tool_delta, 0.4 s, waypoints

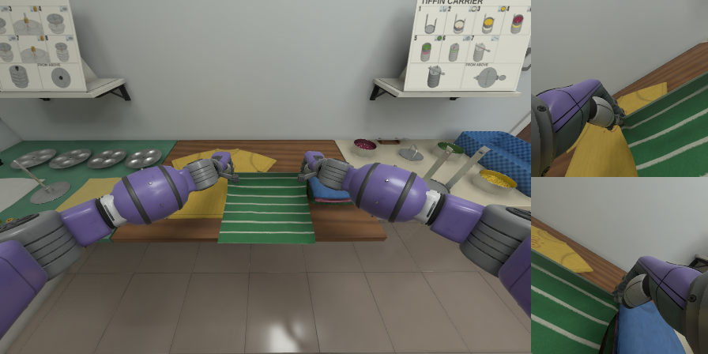R 147 435 511, -9 92 39, 0 -39 92, 0, tips 14 45 123, 22 50 126, 4 47 125, -13 47 121. L -133 435 510, 9 92 39, 0 39 -92, 0, tips 10 -47 123, 22 -49 125, 2 -53 127, -13 -47 122. Base. Head 0 42. Camera 1330, 0 67 74, 100 0 0

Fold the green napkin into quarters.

R505429462479500498500t507539474i497473485m502488492r500500500 L503571461521500501500t511460475i496524486m503516491r500499500 B500500500
